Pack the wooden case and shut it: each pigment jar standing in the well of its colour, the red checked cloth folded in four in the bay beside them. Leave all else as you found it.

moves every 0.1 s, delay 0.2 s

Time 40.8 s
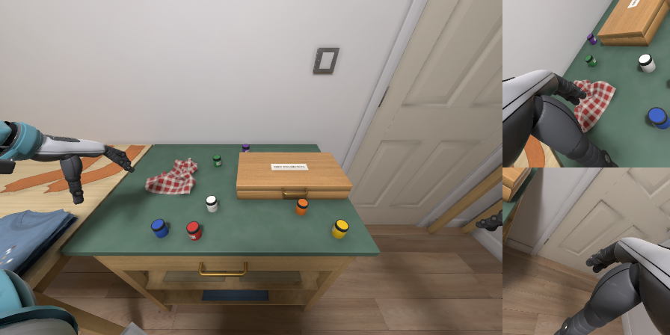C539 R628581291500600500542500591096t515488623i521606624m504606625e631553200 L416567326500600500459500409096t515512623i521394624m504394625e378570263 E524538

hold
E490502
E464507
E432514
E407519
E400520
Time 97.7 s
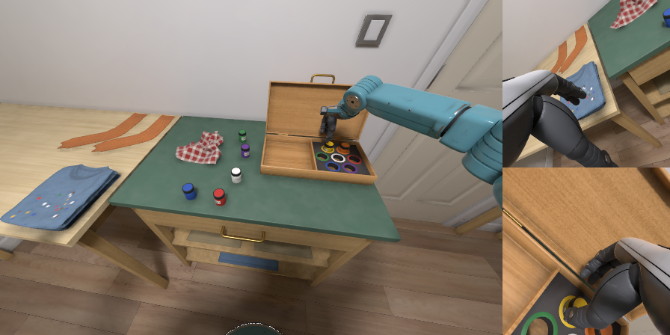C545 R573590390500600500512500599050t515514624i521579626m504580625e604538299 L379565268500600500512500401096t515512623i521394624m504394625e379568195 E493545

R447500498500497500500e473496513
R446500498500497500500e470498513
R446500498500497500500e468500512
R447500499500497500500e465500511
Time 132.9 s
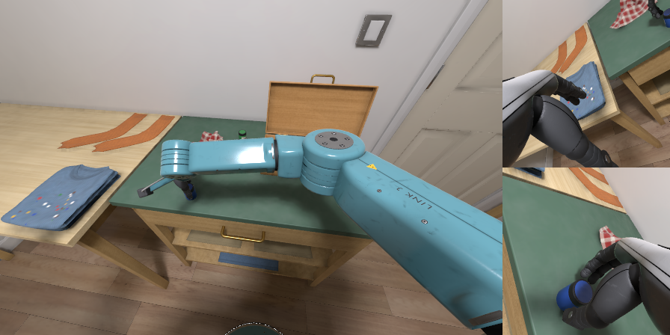C545 R452604335500600500455500589047t515516625i521578626m504578626e536548306 L379566268500600500512500401096t515512623i521394624m504394625e379569194 E493545

Rt500500499i500497499m500499499
Rt500505498i500495498m500499499
Rt500511497i500492498m500497499
Rt501514497i500491498m500496499
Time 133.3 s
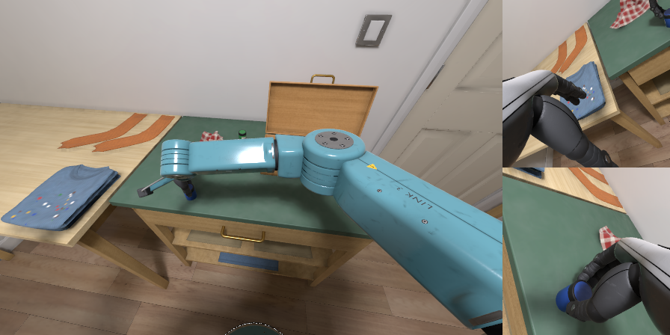C545 R452603335500600500455500589031t515523625i521569626m504569626e536548306 L379566268500600500512500401096t515512623i521394624m504394625e379569194 E493545

Rt501509498i500494499m500497499
hold
hold
R500489500
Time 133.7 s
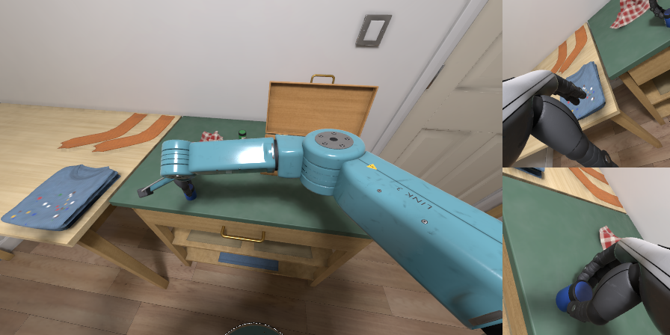C545 R452604335500600500455500589030t515524624i521568626m504569625e536548306 L379566268500600500512500401096t515512623i521394624m504394625e379568194 E493545

R500478500
R501468501
R505465501500501500500
R514468503500502500500t501510498i499493498
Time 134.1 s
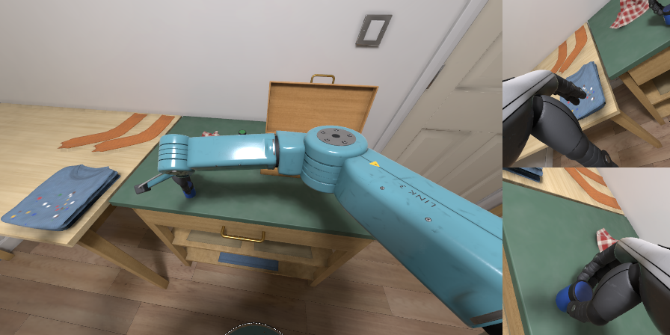C545 R452599335500600500454500589030t515524624i521568626m504569625e537546306 L379566268500600500512500401096t515512623i521394624m504394625e379568194 E493545

R525477506500504500500t501511498i499492498m500496499e523485508
R538488510500505500500t501513498i499491498e534490509
R547496511500506500500t501513497e541496509
R551499511500507500500e544499506
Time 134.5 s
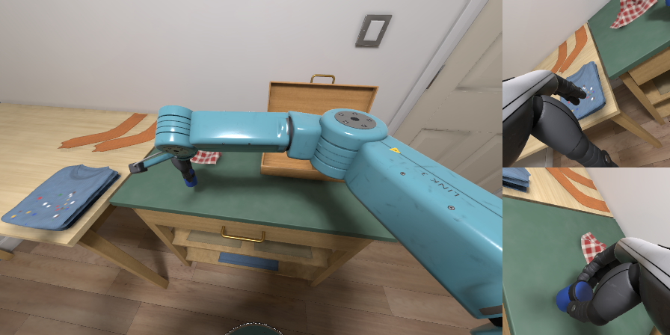C545 R458586337500600500457500590030t515524624i521568625m504569625e542539309 L379565268500600500512500401096t515512623i521394624m504394625e379568194 E493545

R552500512499508499500e543500504
R551500512499507499500e543500501
R551500512500507500500e544500498
R552499512500507500500e544500495
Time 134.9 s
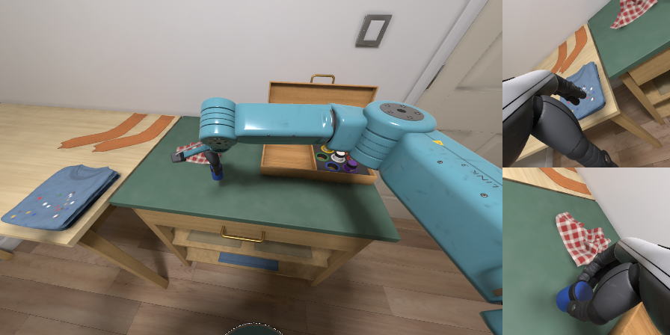C545 R479585341500600500467500594029t515525624i521568626m504569625e561538311 L379565268500600500512500401096t515512623i521394624m504394625e379568194 E493545

R552500512499507499500e543500492
R552501512499508499500e541500490
R552500512500508500500e540500488
R552500512500507500500e538500486
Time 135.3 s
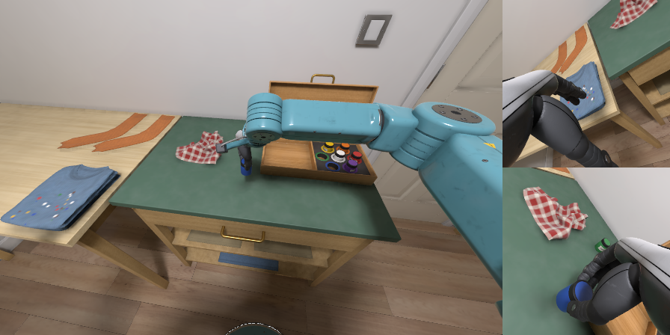C545 R501585346500600500477500597029t515525624i521568626m504569625e580539309 L379565268500600500512500401096t515512623i521394624m504394625e379568194 E493545

R551499512500507499500e536499484
R551499512500507499500e535500482
R551500512500507500500e533500481
R552500512500507500500e532500479
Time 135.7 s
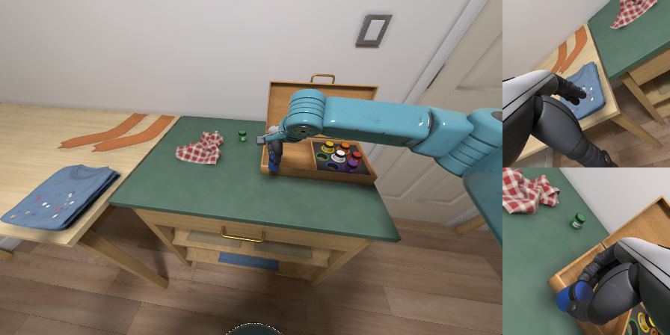C545 R523585351500600500488500599029t515525624i521568626m504569625e597539303 L379565268500600500512500401096t515512623i521394624m504394625e379568194 E493545

R552500511500507499500e527500480
R552500511500508499500e525500480
R551500512500508500500e524500479
R551500513500507500500e521500480
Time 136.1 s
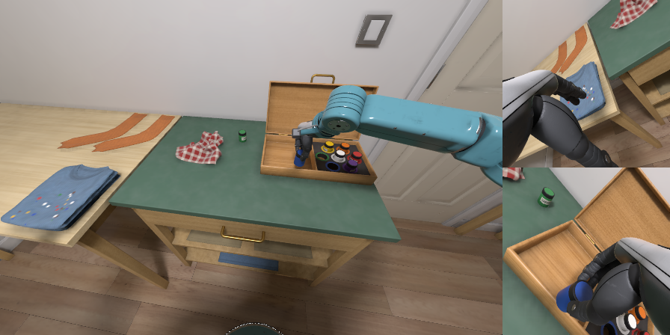C545 R546585357500600500498500600029t515525624i521568626m504569625e610539295 L379565268500600500512500401096t515512623i521394624m504394625e379568194 E493545

R550500512500507500500e517500482
R544504510500506500500e514501484
R535508508500505500500
R523516505500503499500
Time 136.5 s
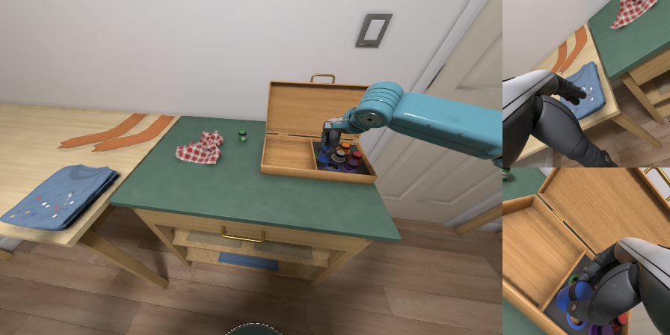C545 R568585361500600500509500600029t515525624i521568626m504569625e619539286 L379565268500600500512500401096t515512623i521394624m504394625e379568194 E493545

R511519502500502499500
R504519501
R501515500
R499509500
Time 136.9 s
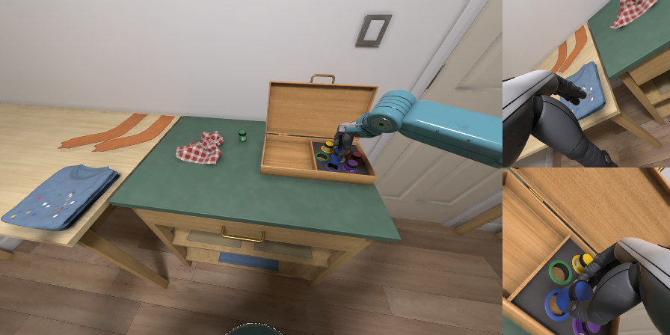C545 R578591364500600500514500599029t515525624i521568626m504569625e622541283 L379565268500600500512500401096t515512623i521394624m504394625e379568194 E493545

hold
hold
hold
R500503500
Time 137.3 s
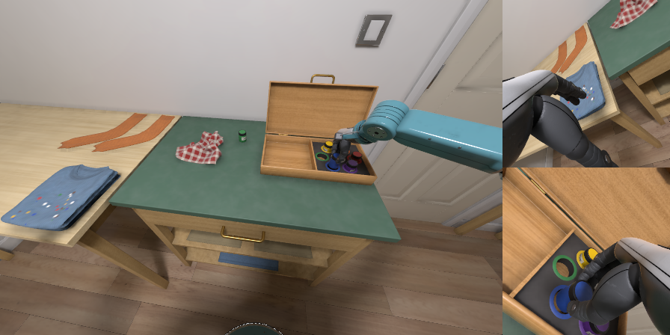C545 R579595364500600500514500599029t515525624i521568626m504569625e622542283 L379565268500600500512500401096t515512623i521394624m504394625e379568194 E493545

R500506499
R500510499
R500512500
R500512500
R500509500
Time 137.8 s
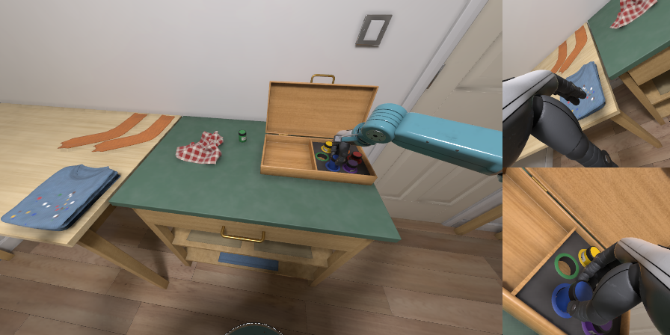C545 R579598364501600500514500599029t515525624i521568626m504569625e622543283 L379565268500600500512500401096t515512623i521394624m504394625e379568194 E493545

R500505500
Rt501508498i500494498
Rm500497499
hold
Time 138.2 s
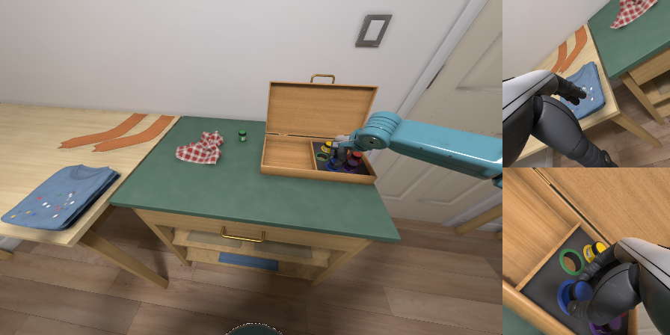C545 R579602364501600500514500599029t515524624i521568626m504569625e621545283 L379565268500600500512500401096t515512623i521394624m504394625e379568194 E493545

Rt501506499i500495499m500498499
Rt500502500i500498500m500499500
Rt500499500i500501500m500501500
Rt500499500i500501500m500502500
Rt500498500i500502500m500502500
Rt500498500i500503500m500503500
Rt500495500i500506500m500506500
Rt500496500
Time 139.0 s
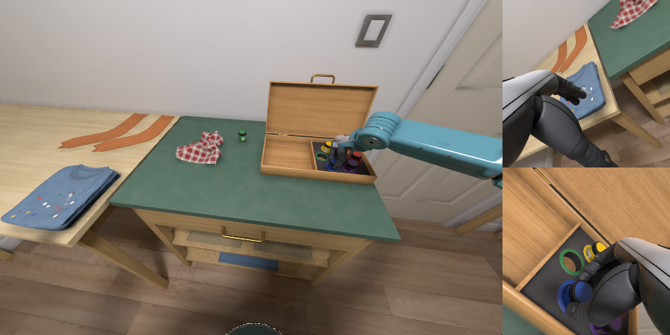C545 R579602364500600500514500599033t515522624i521570625m504571625e621545283 L379565268500600500512500401096t515512623i521394624m504394625e379568194 E493545

hold
hold
hold
hold
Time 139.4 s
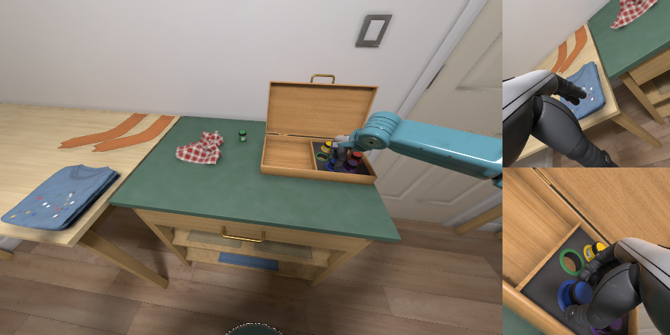C545 R579602364500600500514500599043t515518624i521576626m504576625e621545283 L379565268500600500512500401096t515512623i521394624m504394625e379568194 E493545

R500491500
R500482499
R499474497
R499470493
R498471485e507487492
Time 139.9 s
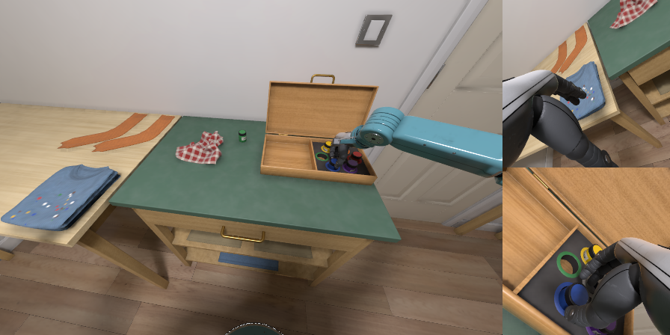C545 R579598364500600500514500599044t515518624i521576626m504576625e622544283 L379565268500600500512500401096t515512623i521394624m504394625e379568194 E493545

R497476477
R497483475
R497489477
R498495486
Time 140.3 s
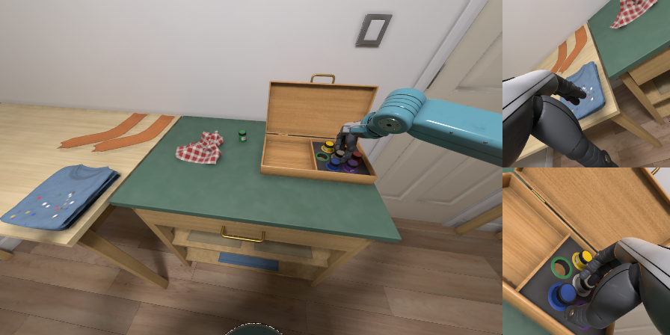C545 R578586358501600500514500599044t515518624i521576626m504576625e625539279 L379565268500600500512500401096t515512623i521394624m504394625e379568194 E493545

hold
hold
hold
B504501500
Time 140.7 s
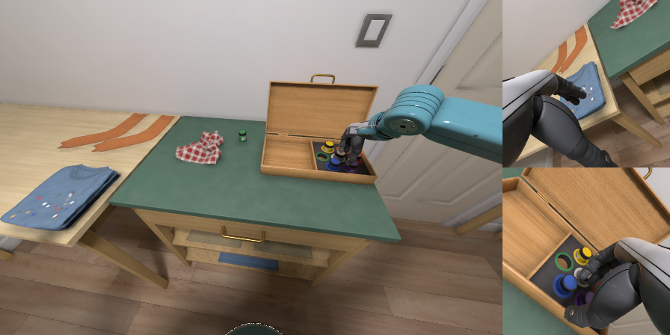C545 R577583351500600500514500599044t515518624i521576626m504576625e627538276 L379565268500600500512500401096t515512623i521394624m504394625e379568194 E493545

B515505501
B530509501
B542513501
B549514501
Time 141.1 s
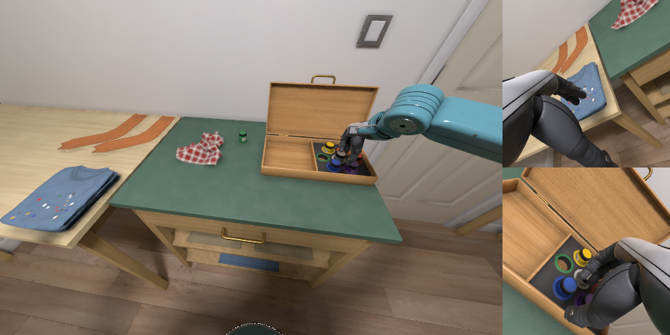C545 R577583352500600500514500599044t515518624i521576626m504576625e626538277 L379565268500600500512500401096t515512623i521394624m504394625e379569195 E493545

B548514502
B541512502
R500499499 B529509501
B514505500
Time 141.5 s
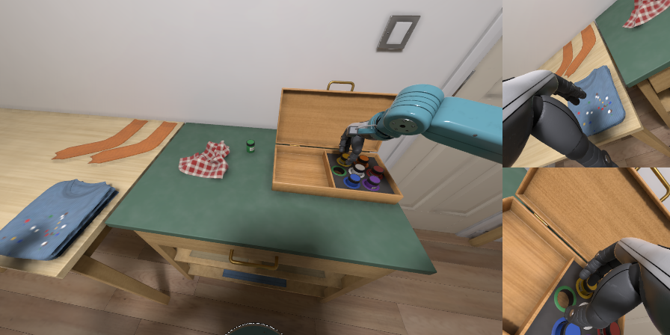C545 R577583351500600500514500599044t515518624i521576626m504576625e627538276 L379565268500600500512500401096t515512623i521394624m504394625e379568194 E493545

hold
hold
hold
hold
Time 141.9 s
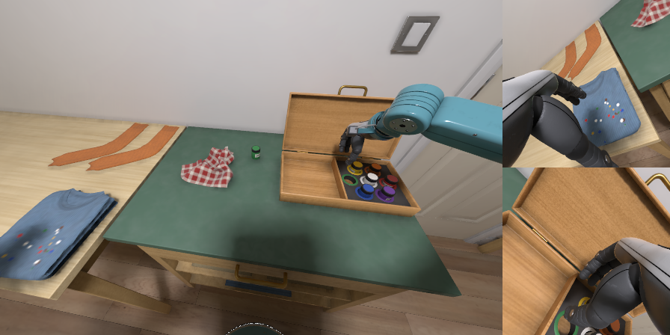C545 R577583351501600500514500599044t515518624i521576626m504576625e627538276 L379565268500600500512500401096t515512623i521394624m504394625e379568194 E493545

hold
hold
R487500504500499500500t500496500i500504500m500503500
R473500508500498500500t500495500i500505500m500505500
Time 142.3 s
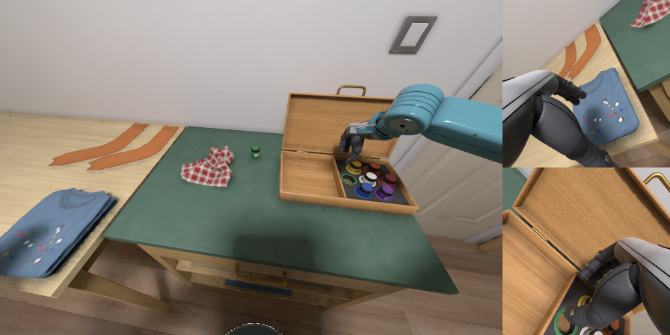C545 R577583351500600500514500599044t515518624i521576626m504576625e627538276 L379565268500600500512500401096t515512623i521394624m504394625e379568194 E493545

R459500512500498500500
R451500514500497500500
R447500515500497500500i500501500
R446500515500497500500e463497533
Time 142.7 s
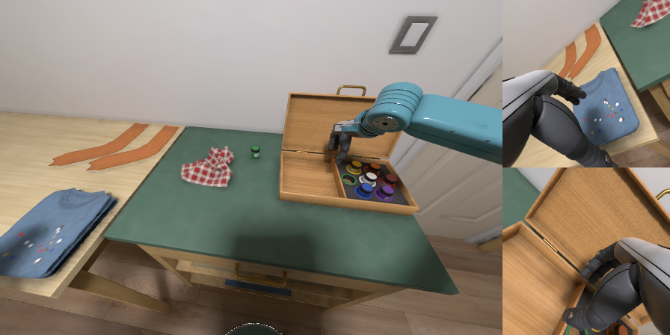C545 R567583354500600500512500599052t515513624i521580626m504581625e621538284 L379565268500600500512500401096t515512623i521394624m504394625e379568194 E493545

R445500515500496500500e461496530
R446500515501496500500e457498528
R446501515501497500500e456500524
R447501517500497501500
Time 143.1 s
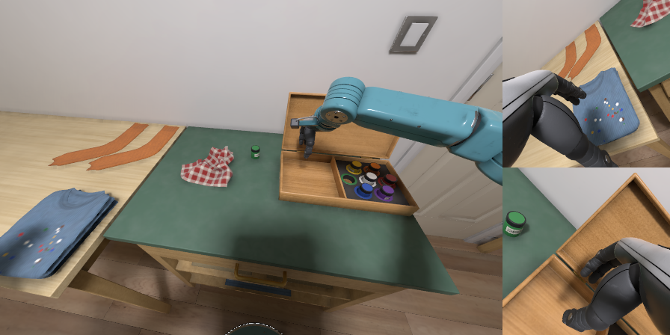C545 R544583361501600499507501600054t515513624i521581626m504581625e605538299 L379565268500600500512500401096t515512623i521394624m504394625e379568194 E493545

R451503522500497501500
R457507528501496500500
R464512534501496500500
R471515537501497501500
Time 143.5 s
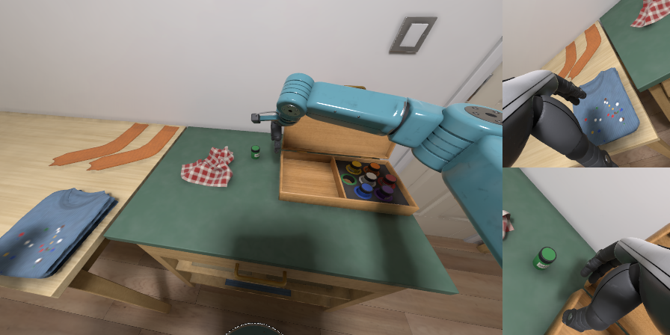C545 R521584369500600499503501600054t515513624i521581626m504581625e585538308 L379565268500600500512500401096t515512623i521394624m504394625e379568195 E493545

R480517531501498501500
R488516522
R494510511501499500500
hold
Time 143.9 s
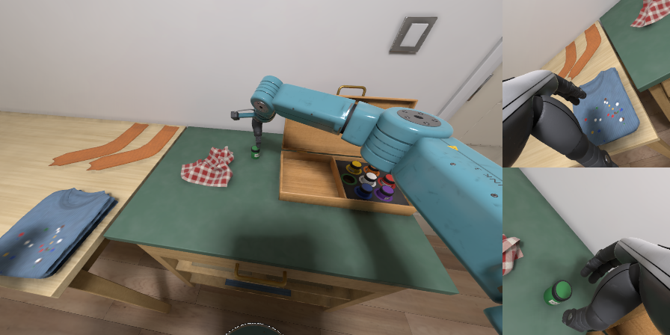C545 R508590383500600499498501600054t515513624i521581626m504581625e565542311 L379565268500600500512500401096t515512623i521394624m504394625e379568194 E493545

R501500501
hold
R501501501
R500506501
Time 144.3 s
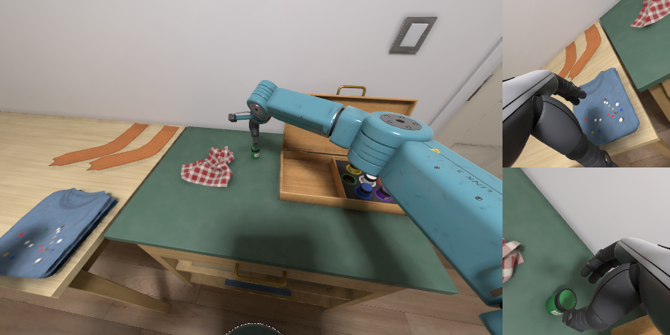C545 R506592386500600499497501600054t515513624i521581626m504581625e561543311 L379565268500600500512500401096t515512623i521394624m504394625e379568194 E493545

R500512500
R501518500e501506500
R501521501e500507499
R501519501
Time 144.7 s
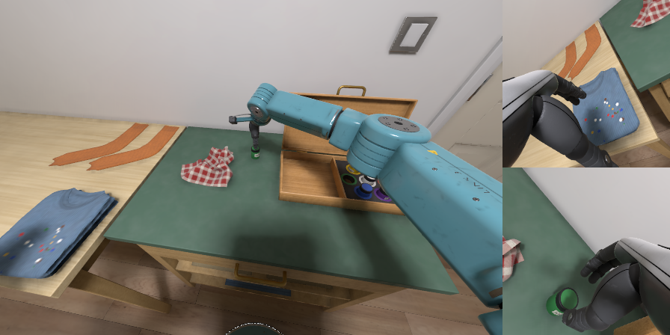C545 R507595386500600500497500600054t515513624i521581626m504581625e561545311 L379565268500600500512500401096t515512623i521394624m504394625e379568194 E493545

R500515500
R500508500
R500503500
hold
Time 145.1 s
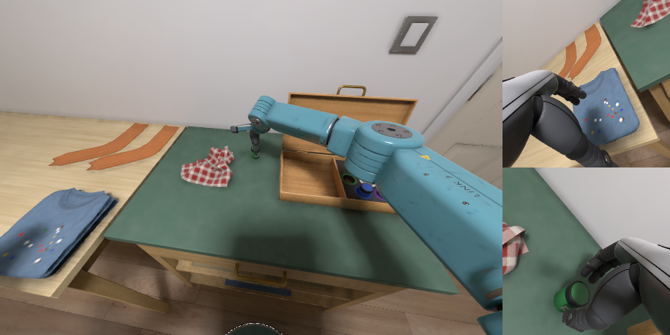C545 R507602386500600500497500600054t515513624i521581626m504581625e561547311 L379565268500600500512500401096t515512623i521394624m504394625e379568194 E493545

Rt500503500i500497500m500497500
Rt500509500i500492500m500492500
Rt500512500i500488500m500488500
Rt500511500i500488500m500488500
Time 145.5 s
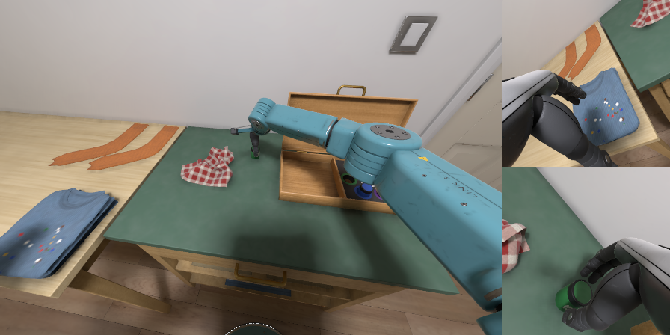C545 R507603386500600500497500600051t515514624i521579626m504580625e561548311 L379565268500600500512500401096t515512623i521394624m504394625e379568194 E493545

Rt500509500i500494500m500495500
Rt500498500i500499500m500495500
Rt500502499i500496499m500499499
Rt501507498i500493498m500497499
Rt501514497i499491498
